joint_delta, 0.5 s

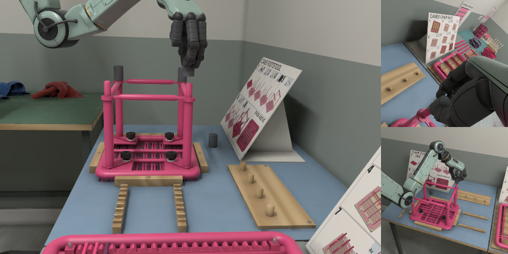R joints 13 25 102 -30 -100 41, 638 -225 295, 1 -2 -100, 39 -92 2, 16, tips 20 40 148, 31 74 150, 8 75 149, -13 52 68. Torso joints 787. Base. Camera 633 -1097 372, 2 96 -27, 100 -1 3

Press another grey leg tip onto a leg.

R491478482489543526485t506536485i496480492m499483492r500499500 B500500500
